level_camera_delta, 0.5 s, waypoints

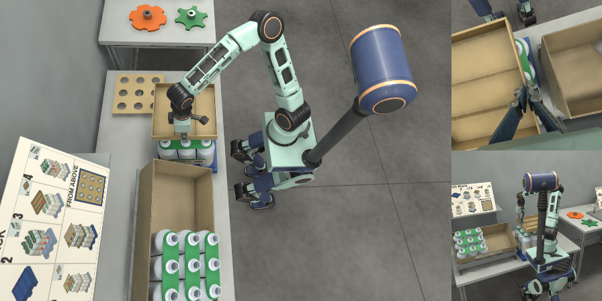R -83 1005 508, 0 100 0, 6 0 -100, 3. Base. Camera 1941, 8 91 41, 100 -9 0

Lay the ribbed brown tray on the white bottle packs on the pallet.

R504508475500500500497 B500500500
